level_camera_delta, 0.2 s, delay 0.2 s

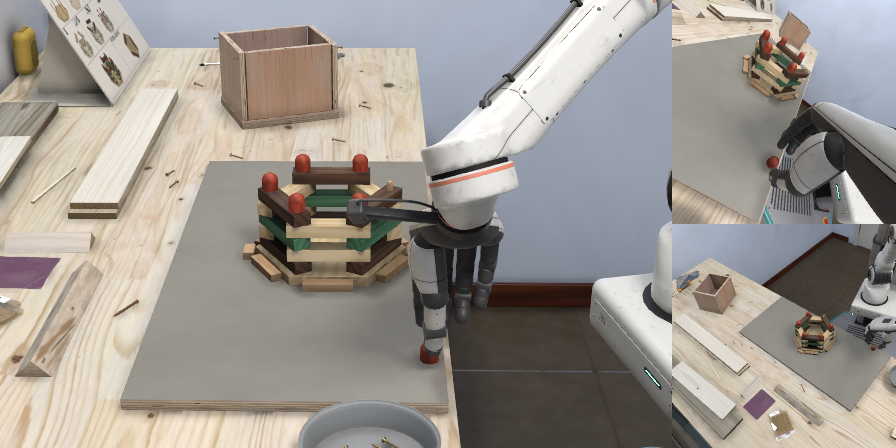R 109 673 1177, -1 100 0, 2 0 100, 40, tips 21 36 177, 30 97 178, 5 98 178, -18 98 173, -39 100 155. Base. Camera 736, 0 42 91, 100 1 0

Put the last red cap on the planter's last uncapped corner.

R500514501500501499486t500510500i500491500m500492500r500491500l500491500 B500500500
